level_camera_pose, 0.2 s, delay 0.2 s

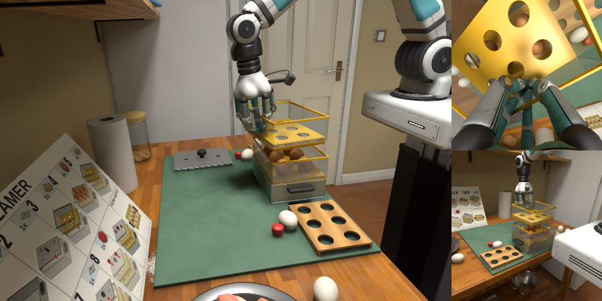R 81 249 768, 16 99 4, -95 17 -27, 14, tips 0 -11 146, 8 -1 147, 9 14 147, -8 15 147, -7 -1 149. Base. Camera 459, -2 38 92, 100 4 0
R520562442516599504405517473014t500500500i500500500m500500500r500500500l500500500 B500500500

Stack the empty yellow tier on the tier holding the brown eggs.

R524567446518598503403518484000t500502499i496503497m498495498r502495498l506504496
